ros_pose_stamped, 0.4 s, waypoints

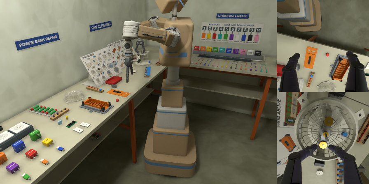R 394 -588 981, 0 0 -100, -100 4 0, 30, tips 0 -23 146, 0 23 146. L 315 276 1049, 1 0 -100, 0 100 0, 126, tips 0 75 146, 0 -74 147. Base. Camera -13 1544 1587, 18 -87 -46, -98 -19 -4
right_pose: {position: {x: 0.3942, y: -0.5879, z: 0.9809}, orientation: {x: 0.692, y: -0.722, z: 0.000, w: 0.001}}
right_gripper: {position: 0.0296}
right_thumb: {thumb_x: 0.0000, thumb_y: -0.0230, thumb_z: 0.1456}
right_index: {index_x: 0.0000, index_y: 0.0232, index_z: 0.1464}
left_pose: {position: {x: 0.3148, y: 0.2765, z: 1.0493}, orientation: {x: 0.001, y: 1.000, z: -0.001, w: 0.003}}
left_gripper: {position: 0.1261}
left_thumb: {thumb_x: 0.0000, thumb_y: 0.0746, thumb_z: 0.1460}
left_index: {index_x: 0.0000, index_y: -0.0740, index_z: 0.1466}
base: {forward: 0.0000, left: 0.0000, turn_left: 0.000}

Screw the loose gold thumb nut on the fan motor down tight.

right_pose: {position: {x: 0.3940, y: -0.5883, z: 0.9758}, orientation: {x: 0.696, y: -0.718, z: 0.001, w: 0.002}}
right_gripper: {position: 0.0234}
right_thumb: {thumb_x: 0.0000, thumb_y: -0.0224, thumb_z: 0.1456}
right_index: {index_x: 0.0000, index_y: 0.0202, index_z: 0.1459}
left_pose: {position: {x: 0.3150, y: 0.2765, z: 1.0492}, orientation: {x: 0.001, y: 1.000, z: -0.002, w: 0.003}}
